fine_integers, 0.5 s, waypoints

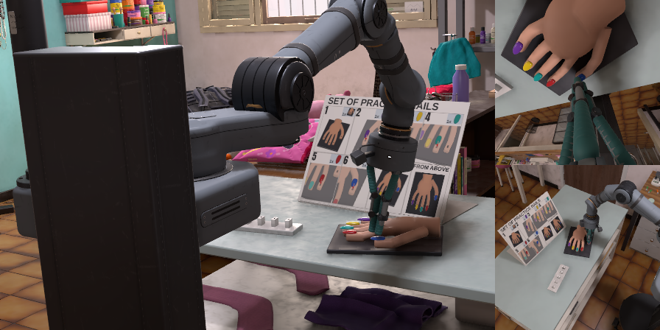R 612 -54 55, -7 19 -98, 33 -92 -20, 2. Base. Camera -831 -757 577, 79 56 -23, 57 -82 -7
61185,-5450,5528,-29000,-5057,598,203,0,0,0

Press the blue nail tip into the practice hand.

58697,-5242,13183,-29037,-5160,593,4685,-9,5,0
